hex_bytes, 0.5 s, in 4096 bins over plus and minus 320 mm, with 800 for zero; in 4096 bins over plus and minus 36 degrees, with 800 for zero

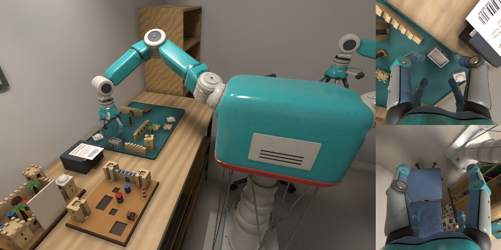R 652 371 863, 0 100 0, -96 0 27, 126, tips 0 -73 123, 72 0 123, 0 72 123, -72 0 123. L -340 526 766, -1 100 0, -42 -1 -91, 69, tips 0 41 123, 41 0 124, 0 -41 124, -41 0 123. Base. Camera 632, 1 54 84, 100 -1 0

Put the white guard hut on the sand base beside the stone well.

8008008008008008000008008008008008008008008008008008008007F37F88107FC809826734800800800800800800800800800800800800800800800
